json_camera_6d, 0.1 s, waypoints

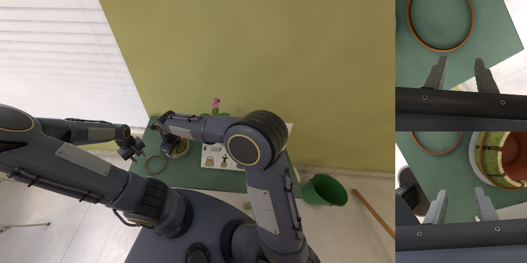R -125 97 655, -8 58 81, 35 -74 57, 40. L -315 140 711, 3 62 79, -69 58 -43, 40. Base. Camera 737, 0 -61 -80
{"right": {"position": [-0.125, 0.097, 0.655], "rotation": [-0.931, -0.335, 0.143, 0.354, -0.742, 0.569], "gripper": 0.040}, "left": {"position": [-0.315, 0.140, 0.711], "rotation": [0.720, 0.533, -0.445, -0.693, 0.581, -0.426], "gripper": 0.040}, "base": [0.000, 0.000, 0.000]}

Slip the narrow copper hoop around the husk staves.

{"right": {"position": [-0.151, 0.126, 0.673], "rotation": [-0.928, -0.342, 0.147, 0.362, -0.739, 0.567], "gripper": 0.040}, "left": {"position": [-0.322, 0.130, 0.728], "rotation": [0.865, 0.357, -0.352, -0.498, 0.699, -0.514], "gripper": 0.040}, "base": [0.000, 0.001, 0.000]}
